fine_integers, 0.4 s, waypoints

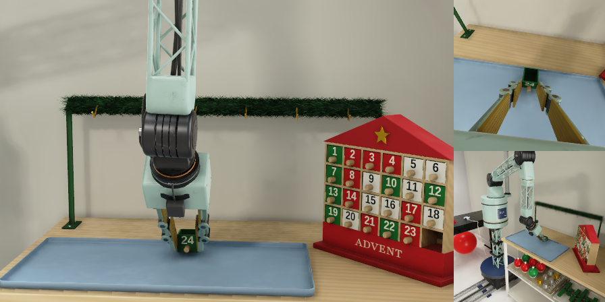R 656 63 45, 2 67 -74, 100 -2 0, 43. Base. Camera 796 -1362 448, -4 99 -15, 100 4 1
65632,6284,4486,-18188,-17750,-7003,4281,0,0,0

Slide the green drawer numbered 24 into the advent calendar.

66713,4327,10486,-18199,-17745,-7011,3316,-6,-50,-2
